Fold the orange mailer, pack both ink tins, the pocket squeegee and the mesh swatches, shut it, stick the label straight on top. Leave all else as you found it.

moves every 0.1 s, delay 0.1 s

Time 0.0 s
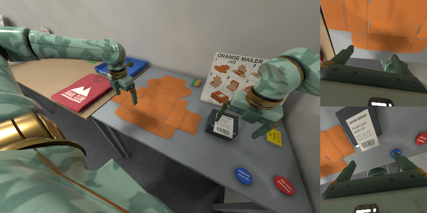C547 R566583302500600499582500443110e605517242 L458589349500600500582500442110e395519316 E535547

hold
R500496499 L500496499e503487499
R499488499e496487497 L499489499e509463496
R499480498501500500500e494478496 L499479499e513447493
R500474498e493475495 L498474499501500500500e513447492
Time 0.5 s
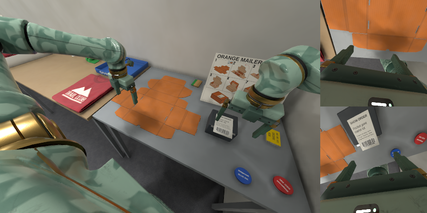C547 R566582302500600499582500443110e605517242 L459588349500600500581500442110e398514316 E535547

R500476499e493476496 L498476499e511456494
R500479500e493478497 L499479500e511462496
R500482501e493480498 L500481501e510466497
R500486500e494482499 L500485501e510470499
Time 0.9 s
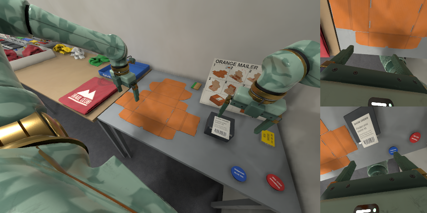C547 R569580306500600500582500443110e604515243 L461587353500600501581501442110e405503317 E535547

R501494500499500500500e495489500 L500492500e509479501
Le505491501
hold
L500500500
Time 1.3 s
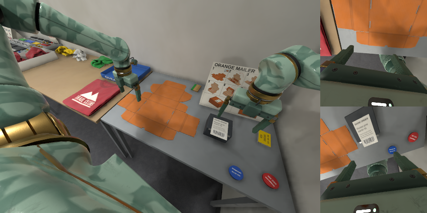C547 R570584308500600499582500443110e604515245 L462590355500600501581501442110e410499318 E535547

hold
hold
B500504501
B501511504
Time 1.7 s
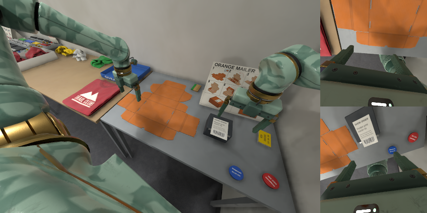C547 R570583308500600499582500443110e604515245 L462590355500600501581501442110e410499318 E535547

B501521508
R497499501 B502530511
B502539513
B502545515
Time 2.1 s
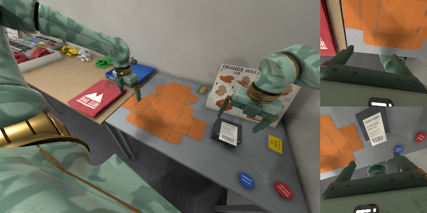C547 R570583308500600499582500443110e605515243 L462589355500600501581501442110e412499317 E535547

B503549517
B503551518
B503553519
B502553519
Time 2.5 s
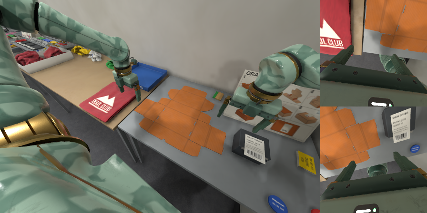C547 R570583308500600499582500443110e606515242 L462590354500600501581501442110e413499317 E535547

B502550517
B502545515
B503538514
B502531511
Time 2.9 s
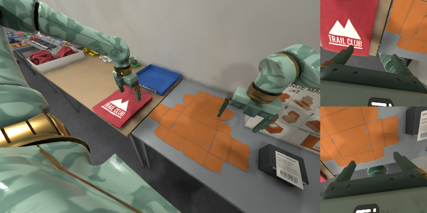C547 R570583307500600499582499443110e606515243 L463590354500600501581500442110e413499317 E535547

B501523508
B501513505
hold
hold
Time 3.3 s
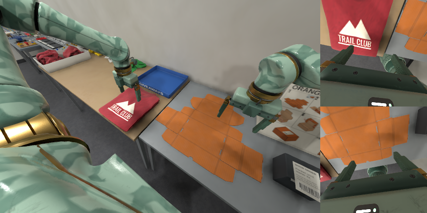C547 R570583307500600499582499443110e604515245 L463590354500600501581500442110e411499318 E535547

hold
hold
hold
hold
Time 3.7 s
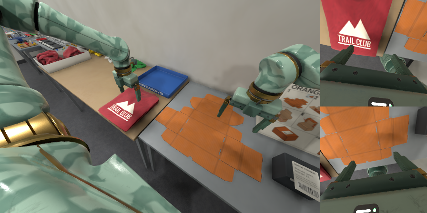C547 R570583308500600499582499443110e604515245 L462590354500600501581500442110e410499318 E535547

hold
hold
hold
hold
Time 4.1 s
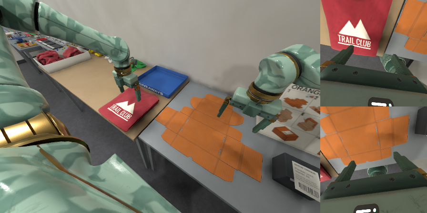C547 R570583308500600499582500443110e604515245 L462590354500600501581501442110e410499318 E535547

E487501
E460502
E426504
E395505
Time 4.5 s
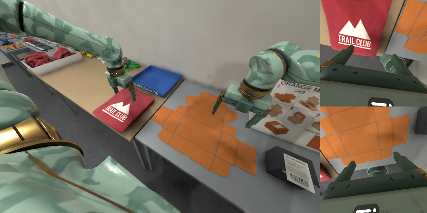C547 R559583316500600499589500455110e601515259 L446589348500600501588500453110e399499305 E528547

E374506
E368506
E378506
E404505
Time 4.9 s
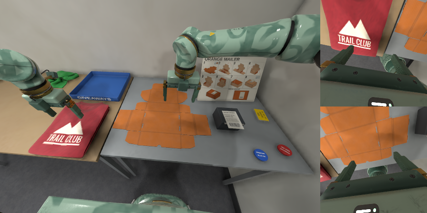C549 R506582335501600499600500507110e571514307 L393589304499600500600501506110e375499243 E497549

E439503
hold
hold
hold
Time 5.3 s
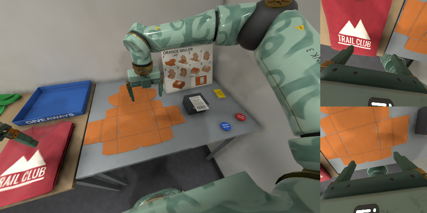C549 R484582334501600499596500527110e554514320 L380589280499600500597500526110e375498217 E485549

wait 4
L499499500
L496499500501499499500
L491498500503497498500
L485497500505496498500e493513483
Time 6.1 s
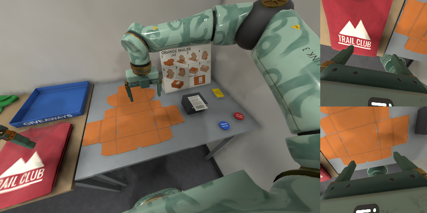C549 R484582333501600499596500528110e553514320 L379588280500600501596500527110e374499215 E484549

L481498500506495497500e491518479
L478500500507494495500e490524476
L477502500508494494500e489531475
L479506501509494492500e489538476
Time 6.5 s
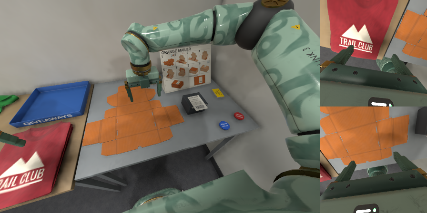C549 R484582333501600499596500528110e554514320 L371588280505599510594492534110e371506207 E484549

L481511503509494491500e490544480
L486517507510496490500e491551487
L493522513510498488500e493555494
L502526520510501487500e496560503
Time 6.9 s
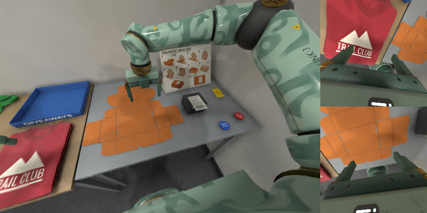C549 R484582334501600499596500528110e554514320 L362592281517595525588474539110e367526198 E484549

L512528529509504487500e499562514
L524527539509507487500e502557528
L535523548509510488500e506552539
L544520552507512490500e511546548
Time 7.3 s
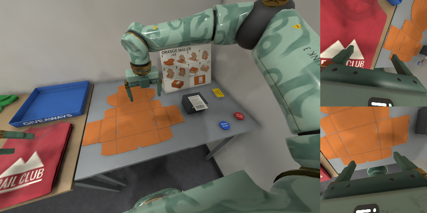C549 R484582333501600499596500528110e554514320 L366603293538585536582451529110e366551204 E484549

L551517555504512492500e515538557
L555514555499512496500e519526563
L556512551494511500500e523515566
L554508545490509505500e526504566
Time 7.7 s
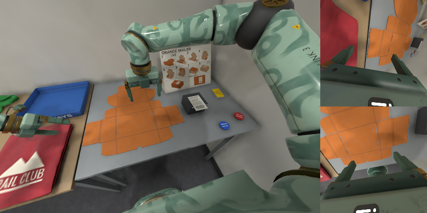C549 R484582333501600499596499528110e554514320 L390613319555578529579440511110e375569236 E484549

L548504539488506511500e528495562
L540500535488503516500e529488557
L531495531489502519500e530482552
L523489528492500520500
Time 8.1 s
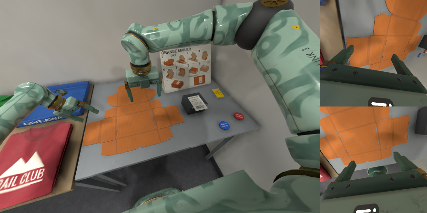C549 R484582334501600499596499528110e553514320 L408615334546588511587453513110e384567256 E484549

L516485524495499520500
L511483520497499518500
L507484516499499516500
L505487512500498512500
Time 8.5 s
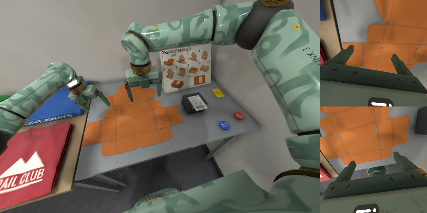C549 R484582333501600499596500528110e553514320 L415610345519598502597481516110e396558272 E484549

L502491507500499508500
L501494503
hold
hold
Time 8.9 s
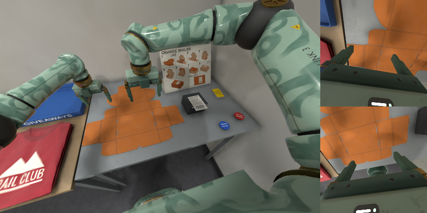C549 R484582333501600499596500528110e553514320 L417606349507600501598493518110e401554277 E484549

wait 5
R500500499 L501499499
R498500497499501501500
R495501494497503503500
R491503491495505505500
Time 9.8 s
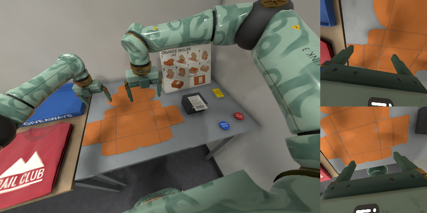C549 R483582333500600498596500527110e554514320 L417606349507600501598493518110e401554277 E484549

R487504487493507507500e502510503
R483503484491510509500e503511503
R479502480488512511500e505512503
R476500477485515512500e505517504
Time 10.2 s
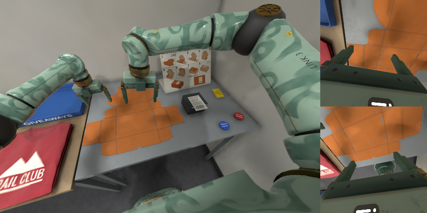C549 R478584328490599489598512516110e554518321 L417606349507600501598493518110e401554277 E484549

R473497476481518513500e507520504
R471493475478520514500e508523504
R469488475475523514500e507528504
R468483477470526514500e510530503
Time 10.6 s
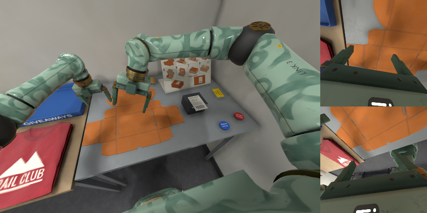C549 R467583318467589469594530485110e556526323 L417606349507600501598493518110e401554277 E484549

R469476482466528514500e510530502
R471470488461530513500e512533500
R474464497456531512500e512535499
R478460507452531511500
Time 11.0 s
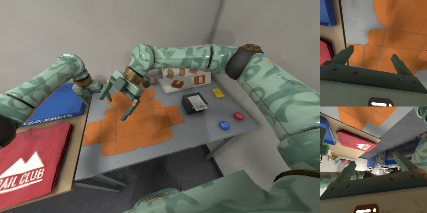C549 R453573310436560452572525435110e560539324 L417606349507600501598493518110e401554277 E484549

R484460520447531510500
R492461533442531509500
R501465546438530509500
R511473557434528510500
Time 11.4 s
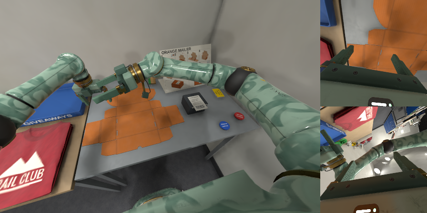C549 R446556318409514460534468412110e566554322 L417606348507600501598493518110e401554277 E484549

R522485567431527512500
R534498574429526513500
R545513577428524515500
R554529575428523518500
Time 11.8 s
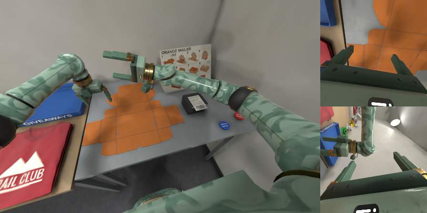C549 R454549346402480504518406472110e575568316 L417606348507600501598493518110e401554277 E484549

R563545570428524521500
R570559561429525523500e521532470
R576571549431526525500e522526469
R581580537432529527500e521523469
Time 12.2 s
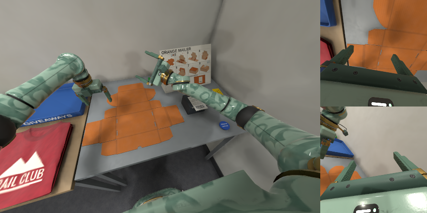C549 R480567376418488556548434557110e584582305 L417606348507600501598493518110e401554277 E484549

R576583525436530526500e514521472
R557575515445527519500e500518482
R529560507456517511500e484515493
R501545500465506506500e473512502
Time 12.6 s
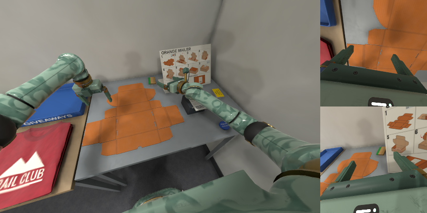C549 R511603390445535576584523550110e588592294 L417606349507600501598493518110e401554277 E484549

R479533491470496504500e467507509
R461524481472489502500e465500516
R447516471472484499500e464488525
R447510466474484494500e468477531
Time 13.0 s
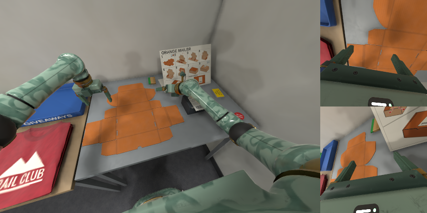C549 R503616386439558554579545541110e577593297 L417606349507600501598493518110e401554277 E484549

R460505469478486488500e474469532
R477503474482489484500e478466529 L500500499
R491501481485493482500e481466525
R501498486488495481500e483466521
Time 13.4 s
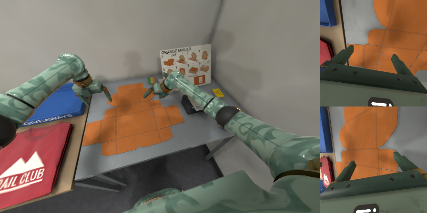C549 R485620373442580518578547541110e565582310 L417606349507600501598493518110e401554277 E484549

R508495491491497481500e485468518
R513492496493499482500e487469515
R516491499495500484500e488472512
R517488502496501485500e489474509
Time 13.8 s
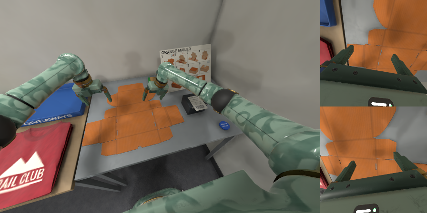C549 R487618368466594503587531540110e559568318 L417606348507600501598493518110e401554277 E484549

R516488503497502487500e490477508
R515488503498502489500e493481506
R513489503499501491500e494484504
R511490503499501493500e495487503
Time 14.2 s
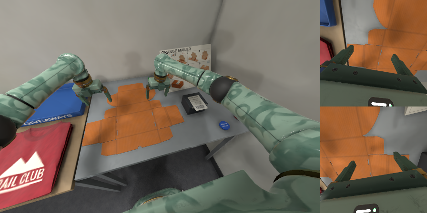C549 R493614370485599499592515537110e555558321 L417606348507600501598493518110e401554277 E484549

R509493502500501495500e497490503
R506496502500501496500e498494501
hold
hold
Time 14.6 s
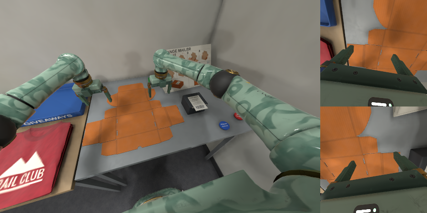C549 R497611371493600498593507535110e554554322 L417606349507600501598493518110e401554277 E484549

hold
hold
R500499499
R500498499
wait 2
